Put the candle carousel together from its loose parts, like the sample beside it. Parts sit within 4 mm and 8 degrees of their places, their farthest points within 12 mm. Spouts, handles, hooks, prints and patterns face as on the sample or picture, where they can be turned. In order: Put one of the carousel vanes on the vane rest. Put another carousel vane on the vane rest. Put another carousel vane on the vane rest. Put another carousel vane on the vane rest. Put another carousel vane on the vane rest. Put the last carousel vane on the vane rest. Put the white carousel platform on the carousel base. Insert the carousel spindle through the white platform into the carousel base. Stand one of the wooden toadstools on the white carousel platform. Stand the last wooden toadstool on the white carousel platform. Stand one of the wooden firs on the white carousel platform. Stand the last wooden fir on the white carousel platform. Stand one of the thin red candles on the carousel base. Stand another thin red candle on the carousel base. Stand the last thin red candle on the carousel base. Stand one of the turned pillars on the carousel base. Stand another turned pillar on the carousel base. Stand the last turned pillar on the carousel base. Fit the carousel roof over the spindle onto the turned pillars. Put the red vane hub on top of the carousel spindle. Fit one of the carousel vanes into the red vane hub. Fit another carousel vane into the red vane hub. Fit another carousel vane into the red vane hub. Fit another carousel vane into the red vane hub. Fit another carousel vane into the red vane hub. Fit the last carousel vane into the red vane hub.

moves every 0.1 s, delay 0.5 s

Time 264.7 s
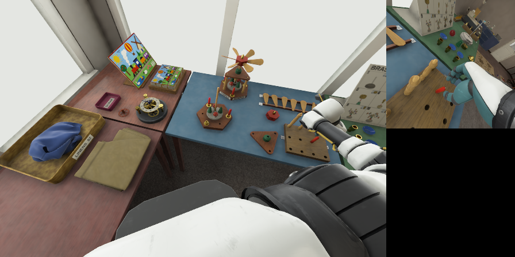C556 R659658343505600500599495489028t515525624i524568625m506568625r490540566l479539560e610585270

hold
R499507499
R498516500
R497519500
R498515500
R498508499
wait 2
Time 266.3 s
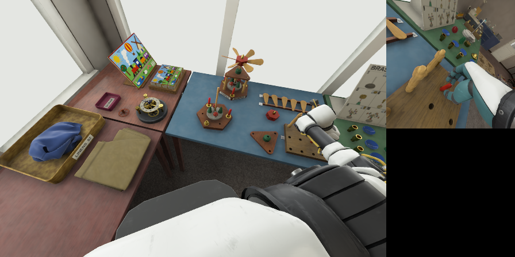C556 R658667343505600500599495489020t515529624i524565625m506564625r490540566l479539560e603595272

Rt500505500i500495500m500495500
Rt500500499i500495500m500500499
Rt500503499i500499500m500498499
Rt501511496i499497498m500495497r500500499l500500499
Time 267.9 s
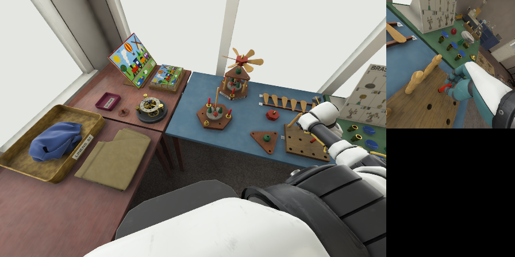C556 R658662344505600500599495489004t515537624i524557625m506555625r490540560l479540554e606591271

R485489504498494500500
R470483509497487501500i499492497r500502499l500501499
R457482512496481502500
R449484514496477502500t501516494m500492496
R446488514496476502500t501519493i498491496m500491495
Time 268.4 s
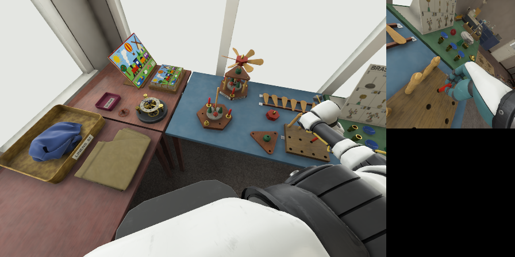C556 R658661344505600500599495489004t515537624i524557625m506555625r490541557l479540552e608589271

R445492513497476503500t501520492i497490496m500490495
R446495513498476503500
R446496512499477503500t501518494i497491497m499491496
R445497512499477503500t501520492i498490496m499490495
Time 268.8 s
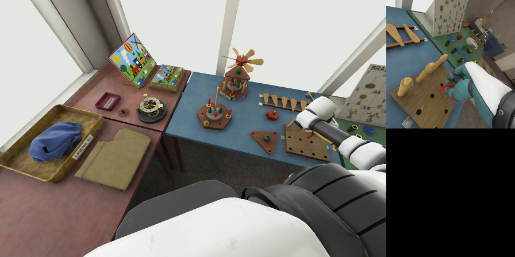C556 R645655348504600496599496510004t515537624i524556625m506555625r490543556l478542551e613578270

R445498511500477503500t501518493i498491496m499491495
R444498511501477503500t500514496i498492497m500493497
R444498511502477502500t500515495m499492496
R445499510502478502500t500514495i498493497m499493496
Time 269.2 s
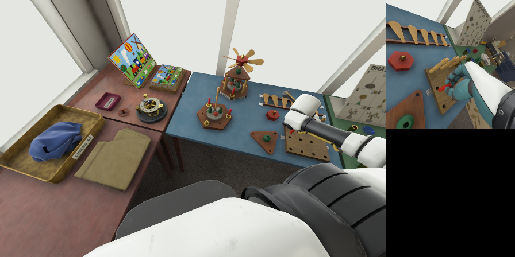C556 R625652353504600493591499541003t515537624i524556625m507555625r490543556l478542551e614577269

R445499510502478502500t501515494i498492497
R445499509502477502500t501514495m500493497
R445499509502477502500
R445499509502478502500i499492497
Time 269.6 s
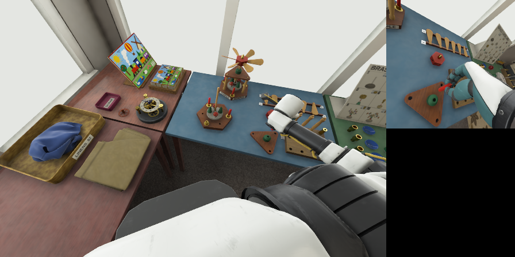C556 R602652358502600494572503569003t515537624i524556625m506555625r490543556l478542551e607592266

R444499509503478501500
R445499508503479501500
R445500508503479501500
R445501509503478501500
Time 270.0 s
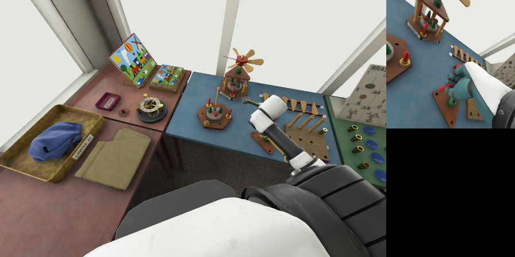C556 R578652363500600497545502589004t515537624i523556625m505555625r490543556l478542551e593610265

R446502509504478501500
R448503509504479501500
R452505508503481500500t501515495m500492496
R462505507502485500500t501514495
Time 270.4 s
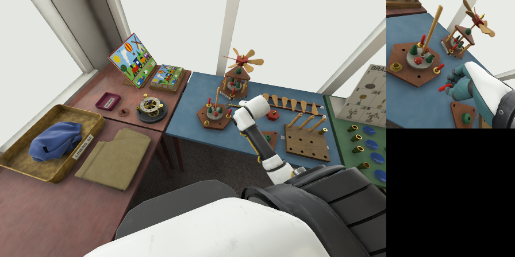C556 R555652367499600501515499599003t515537624i524556625m506555626r490543556l478542551e573623267

R474506505501490500500
R484505503501493500500m499493496
R490503502501496500500
R495500500
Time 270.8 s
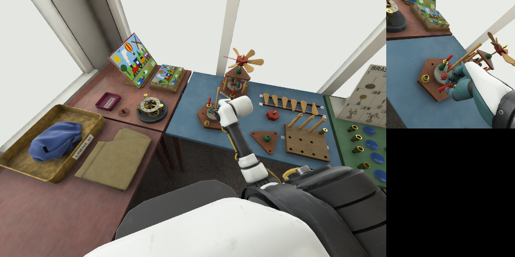C556 R530653372497600506480494598003t515537624i524556625m506555626r490543556l478542551e549629271

R498500499500499501500
R499499499
R500499499500500500500
hold
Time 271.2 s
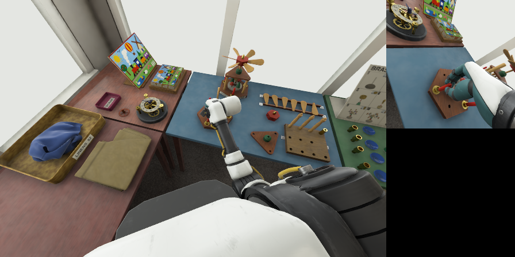C556 R520656374497600507466492594004t515537624i524556625m506555625r490543556l478542551e544629273

hold
hold
hold
hold
